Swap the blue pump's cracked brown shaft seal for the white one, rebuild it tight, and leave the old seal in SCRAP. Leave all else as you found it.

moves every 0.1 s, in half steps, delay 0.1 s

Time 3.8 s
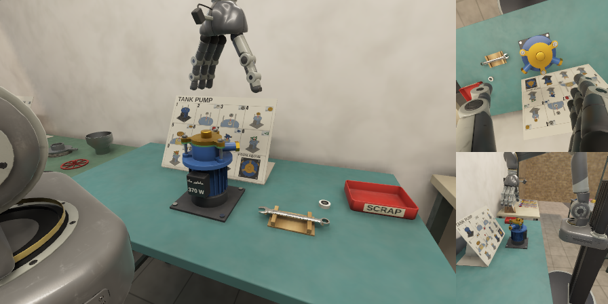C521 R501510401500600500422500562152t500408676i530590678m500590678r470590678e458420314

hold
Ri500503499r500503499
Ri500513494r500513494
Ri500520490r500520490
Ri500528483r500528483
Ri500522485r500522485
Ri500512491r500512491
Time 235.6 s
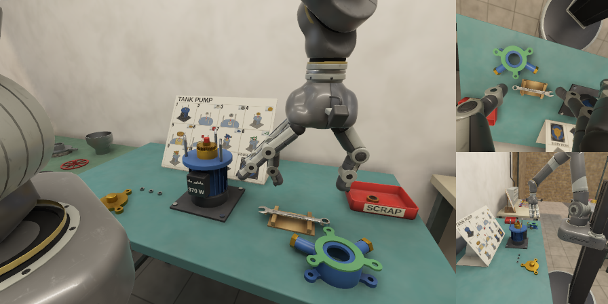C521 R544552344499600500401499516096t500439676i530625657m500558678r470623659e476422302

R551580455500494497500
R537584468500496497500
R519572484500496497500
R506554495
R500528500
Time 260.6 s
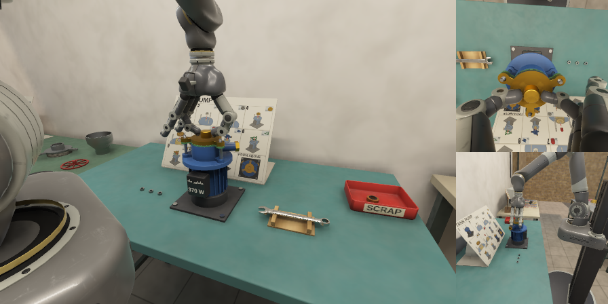C521 R487542394499600501407499537032t500471658i530613667m500526661r470609670e466421313

Ri500506495r500505496
Rr500505496
hold
R498494499i500505496r500505496
R493472500500502500500i500505496r500505496
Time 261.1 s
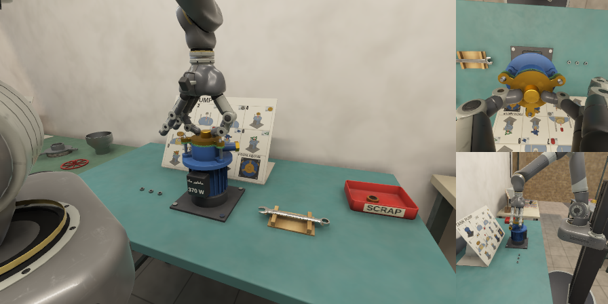C521 R487542394499600500407499537032t500471658i530616665m500526661r470618663e466421313

R482450505500508500500i500505496r500505496
R446456514500522500500i500505496r500505495
R413478522500538500500i500505496
R398502527500548500500i500504496
R398516527500554500500i500503497
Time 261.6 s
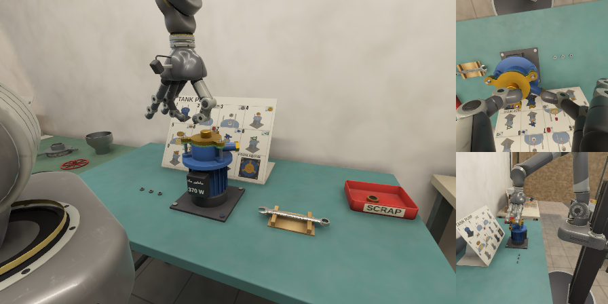C521 R470534398500600501420499560032t500471658i530623659m500526661r470624657e458419311

R408528523500556500500
R415536521502558501500
R423544519503558502500
R431550518503556502500
R435558516502556501500
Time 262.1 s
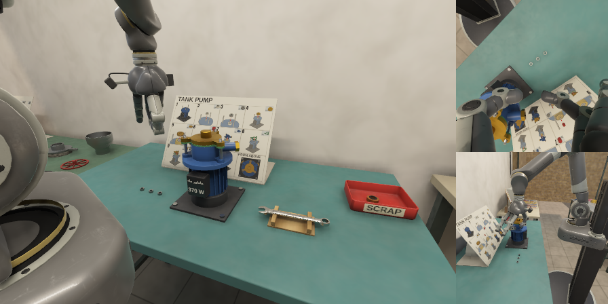C521 R447545404501600502465499594032t500471658i530624657m500526661r470625657e459422321

R442570513502558501500
R448580512503560502500
R458590512504558501500
R467596509504554501500
R477598506503546502500
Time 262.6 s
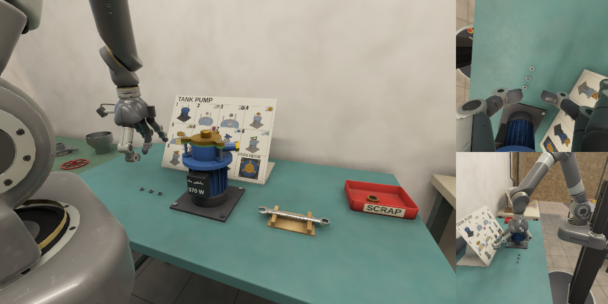C521 R434565407502600502515498599032t500471658i530624657m500526661r470625657e458428336

R489592502503538502500
R497574500503524500500
R500550500503512500500
R500524500
hold
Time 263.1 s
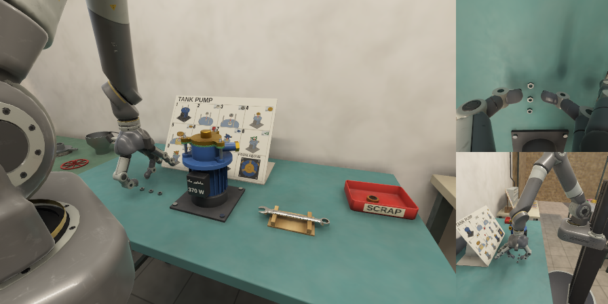C521 R431586408502600502540497592032t500471658i530624657m500526661r470625657e454437351

hold
hold
hold
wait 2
R498508499500506500500t500505500m500494500
R498516499500512500500
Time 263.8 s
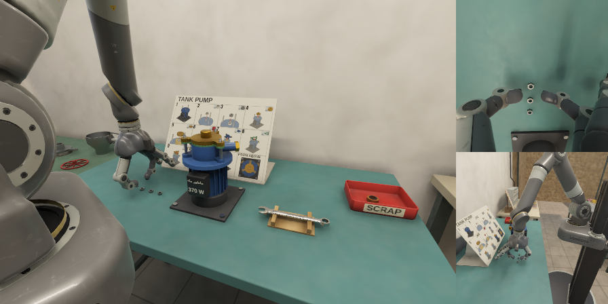C521 R431586408502600503541497591030t500472658i530624657m500525661r470625657e453437352

R497520500t500505500
R498522499t500503500m500496500
R500518500t500503500
R500512500t500503500
R501506498t500500499m500497499r500500501
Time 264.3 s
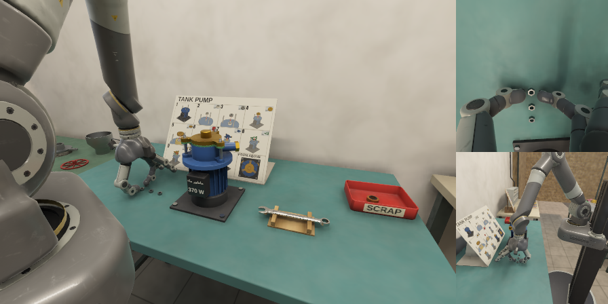C521 R431591408502600503544497590018t500477659i530624657m500519661r470625657e452440355

Rt500503498i500496504m500493497r500496504
R500500500t500501499i500500501m500498499r500499501
Rt500502500i500501499m500502500r500501500
Rt500503500m500498501
Rt500505500m500496501
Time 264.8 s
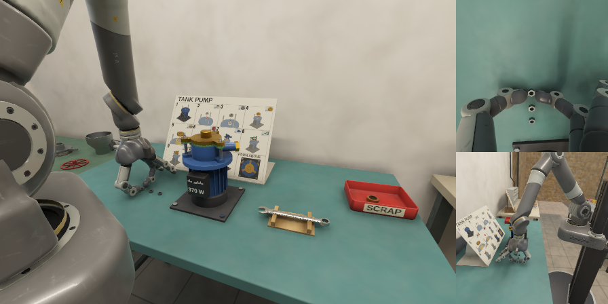C521 R431592408502600503544497590013t500480658i530623659m500516659r470625657e452440356

Rt500505500i500502498m500496501
Rt500505500m500495500
Rt500504500m500495500
Rt500500499i500502498m500497498r500500499
Rt500502498i500499500m500495497r500498502
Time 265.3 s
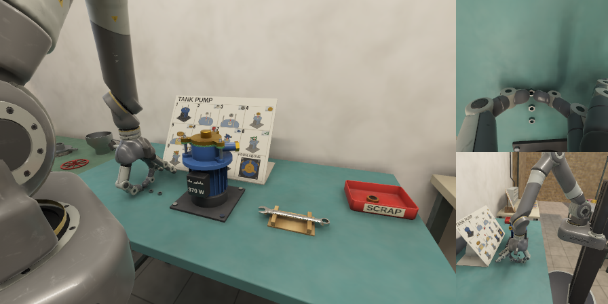C521 R431591408502600503544496590005t500484659i530622660m500512661r470624658e452440356

Ri500498502r500496503
Rt500504498i500497502m500493497r500497503
Rt500505498i500498502r500496503
Ri500497502m500492496r500497502
R500498500t500506497i500498501m500491496r500496503
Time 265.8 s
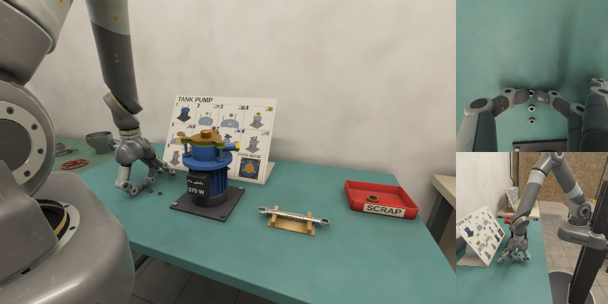C521 R431592408502600503544497590005t500483658i530615666m500512660r470615665e452440356

R500488500500498500500i500497502m500490495r500493505
R500470500500494500500t500507496i500493505r500492505
R504444498500480500500i500492505m500489494e522474464
R507424497500464500500r500494503e530466450
R515410496498450499500i500496502r500493504e531462439
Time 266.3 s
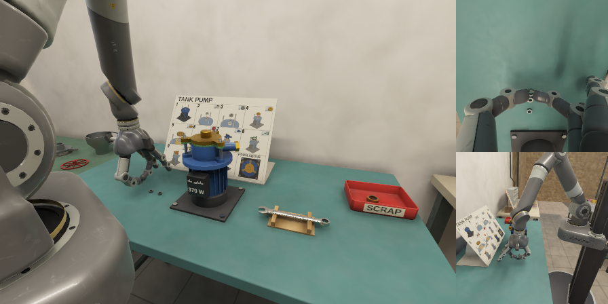C521 R431582408501600503534496594005t500483658i530606671m500512660r470607671e454436351

R519402494497438498500i500495503r500492504
R526408491496434499500i500494503r500493504
R531420487496434499500
R535428488496434499500r500496502
R539434486497434500500i500497501r500498501
